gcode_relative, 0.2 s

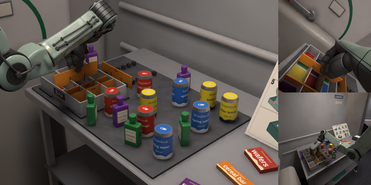R 587 -11 961, 4 8 -100, 42 90 9, 0, tips 19 48 148, 30 65 150, 8 65 149, -13 52 67. Camera -464 -716 1556, 80 36 -49, 40 -91 -1

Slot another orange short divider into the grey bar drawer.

G91 G1 X0.8 Y-0.5 Z-8.9 A0.3 B0.3 C0.1 S0.0
